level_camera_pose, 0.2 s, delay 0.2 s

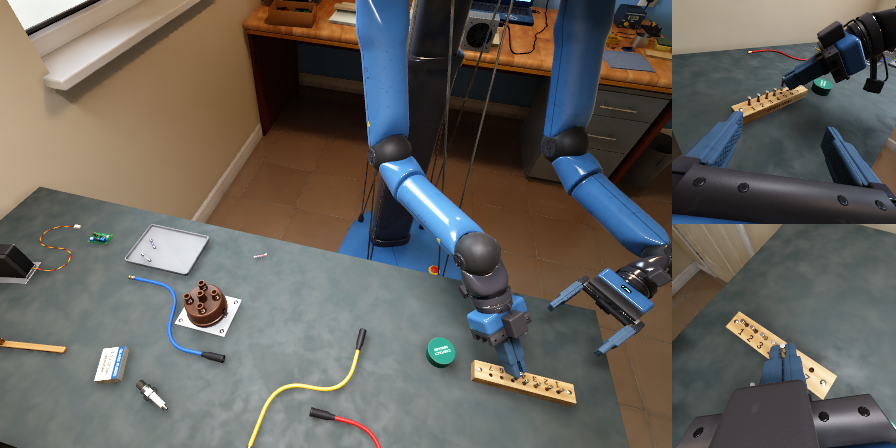R 345 651 233, 38 69 -62, -87 3 -50, 6. L 484 633 305, -81 34 -47, -50 0 86, 94. Base. Camera 708, 2 75 66, 100 -3 0
R586663308538569438413503450006 L621658326419534453450500586094 B500500500

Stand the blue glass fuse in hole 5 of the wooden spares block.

R586665308538569438413503450006
